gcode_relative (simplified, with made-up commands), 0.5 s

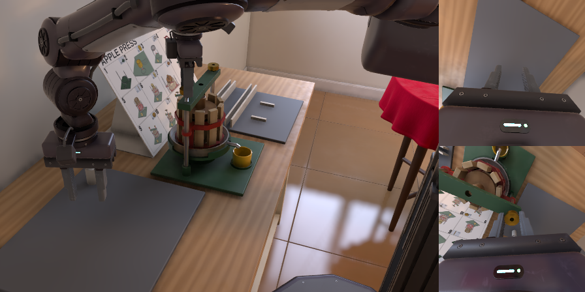R 491 62 256, 0 0 -100, -59 81 0, 29. L 533 375 164, 0 0 -100, 91 42 0, 42. Base. Camera 99 827 663, 31 -78 -55, -92 -40 5

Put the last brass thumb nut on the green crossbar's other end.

T1 G91 G1 X-0.5 Y-0.2 Z-10.0 A0.0 B0.0 C0.0 S22.8
